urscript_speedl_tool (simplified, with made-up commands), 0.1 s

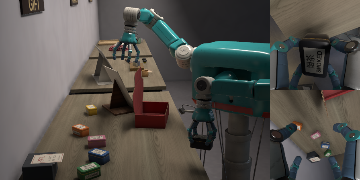R -55 297 1716, -18 98 -12, 29 -6 -95, 94, tips 0 -54 123, 54 0 124, 0 54 124, -54 0 124. L 242 550 1286, -9 98 -19, -36 15 92, 71, tips 0 43 123, 41 0 123, 0 -41 123, -42 0 123. Base. Camera 665, -1 26 97, 100 3 0

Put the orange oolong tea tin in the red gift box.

right: speedl(in_tool([-0.006, 0.004, 0.004, 0.00, 0.00, 0.00]), a=5)
right: rq_move(65)
right: set_thumb([0.000, 0.000, 0.000])
right: set_index([0.000, 0.000, 0.000])
right: set_middle([0.000, 0.000, 0.000])
right: set_ring([0.000, 0.000, 0.000])
left: speedl(in_tool([0.004, -0.005, 0.006, 0.00, 0.00, 0.00]), a=5)
left: rq_move(141)
left: set_thumb([0.000, 0.000, 0.000])
left: set_index([0.000, 0.000, 0.000])
left: set_middle([0.000, 0.000, 0.000])
left: set_ring([0.000, 0.000, 0.000])
set_base([0.048, -0.011, 0.28])
